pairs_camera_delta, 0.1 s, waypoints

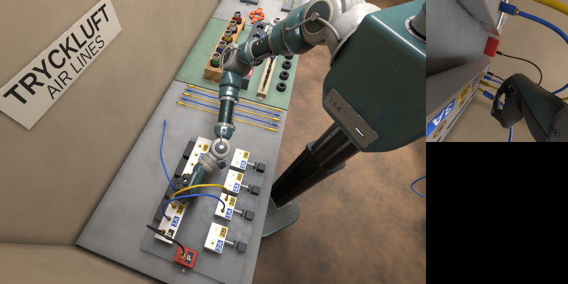R -137 172 702, -94 27 21, 14 86 -49, 0, tips 18 39 108, 19 53 108, 7 45 62, -10 44 55, -22 42 50. Base. Camera 821, 2 -48 -88

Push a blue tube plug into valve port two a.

position x=-2 y=-1 z=+3 thumb thumb_x=+2 thumb_y=+18 thumb_z=-11 index index_x=+3 index_y=-15 index_z=-10 middle middle_x=+0 middle_y=+0 middle_z=+0 ring ring_x=+0 ring_y=+0 ring_z=-1 little little_x=+0 little_y=+0 little_z=-1 | base forward=+0 left=+0 turn_left=+0.0
